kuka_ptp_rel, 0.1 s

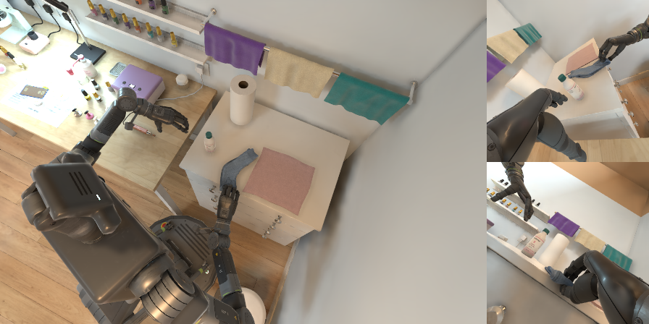R joints 9 41 -63 106 -105 -37 132, 389 -52 326, 74 46 -49, 42 26 87, 7, tips 15 36 125, 22 58 126, 4 59 126, -13 55 122, -28 55 110. L joints 7 38 13 120 73 -86 -31, 390 279 432, 11 -14 -98, -63 75 -18, 96, tips 15 12 123, 21 -106 124, 4 -106 125, -13 -107 122, -28 -104 102. Torso joints 296. Base. Camera 148 -302 1397, 33 25 -91, 69 -73 5

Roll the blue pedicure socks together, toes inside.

R: GRIP(0.0)
R: SET_thumb({thumb_x 0.0, thumb_y 1.7, thumb_z -0.7})
R: SET_index({index_x -0.8, index_y -1.3, index_z 0.0})
R: SET_middle({middle_x 0.0, middle_y -2.1, middle_z 0.1})
R: SET_ring({ring_x 0.9, ring_y -0.8, ring_z 0.8})
R: SET_little({little_x 0.1, little_y -2.0, little_z 0.0})
